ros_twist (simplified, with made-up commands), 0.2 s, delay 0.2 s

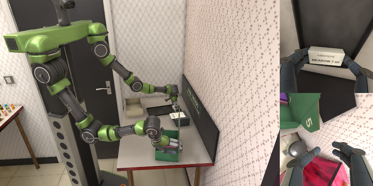R 678 -92 1064, 69 33 -64, 68 -2 73, 30, tips 0 -24 145, 12 23 146, -12 23 146. L 526 632 882, 18 10 -98, -55 84 -2, 79, tips 0 47 145, 12 -48 146, -12 -48 146. Base. Camera 809 -844 1797, -35 82 -45, 93 36 -6

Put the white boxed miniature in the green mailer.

right_twist: {linear: {x: 0.000, y: 0.000, z: 0.000}, angular: {x: 0.00, y: 0.00, z: 0.00}}
right_gripper: {position: 0.030}
right_thumb: {thumb_x: 0.000, thumb_y: 0.000, thumb_z: 0.000}
right_index: {index_x: 0.000, index_y: 0.000, index_z: 0.000}
right_middle: {middle_x: 0.000, middle_y: 0.000, middle_z: 0.000}
left_twist: {linear: {x: -0.002, y: -0.004, z: 0.106}, angular: {x: 0.00, y: 0.00, z: 0.00}}
left_gripper: {position: 0.064}
left_thumb: {thumb_x: 0.000, thumb_y: 0.000, thumb_z: 0.000}
left_index: {index_x: 0.000, index_y: 0.000, index_z: 0.000}
left_middle: {middle_x: 0.000, middle_y: 0.000, middle_z: 0.000}
cmd_vel: {linear: {x: 0.000, y: 0.000}, angular: {z: 0.00}}
